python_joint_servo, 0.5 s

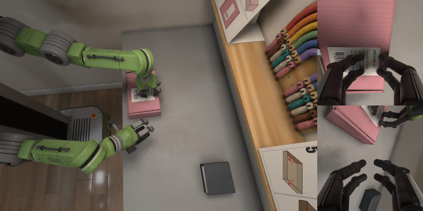R joints 12 -16 76 51 58 -91 -15, 641 -186 155, 61 39 -69, 58 37 72, 16, tips 18 -16 147, 18 16 146, -18 16 146, -18 -15 146. L joints -18 47 24 26 39 -117 -122, 665 12 89, 4 0 -100, 100 1 4, 29, tips 19 25 146, 18 -20 146, -18 -21 146, -18 23 146. Torso joints 645. Base. Camera 693 -326 799, 1 35 -94, 99 -10 -2
right.servo_j([0.205, -0.284, 1.326, 0.891, 1.013, -1.584, -0.266])
right.gripper.move(0.016)
right.move_thumb(0.018, -0.016, 0.147)
right.move_index(0.018, 0.016, 0.146)
right.move_middle(-0.018, 0.016, 0.146)
right.move_ring(-0.018, -0.015, 0.146)
left.servo_j([-0.311, 0.826, 0.417, 0.461, 0.675, -2.044, -2.132])
left.gripper.move(0.029)
left.move_thumb(0.019, 0.025, 0.146)
left.move_index(0.018, -0.020, 0.146)
left.move_middle(-0.018, -0.021, 0.146)
left.move_ring(-0.018, 0.023, 0.146)
torso.move(0.645)
base.move(0.000, 0.000, 0.000)

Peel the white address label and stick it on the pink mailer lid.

right.servo_j([0.205, -0.281, 1.325, 0.889, 1.013, -1.584, -0.266])
right.move_thumb(0.018, -0.015, 0.146)
left.servo_j([-0.317, 0.768, 0.458, 0.483, 0.686, -2.066, -2.115])
left.gripper.move(0.054)
left.move_thumb(0.018, 0.029, 0.146)
left.move_index(0.018, -0.043, 0.147)
left.move_middle(-0.018, -0.043, 0.147)
left.move_ring(-0.018, 0.031, 0.147)
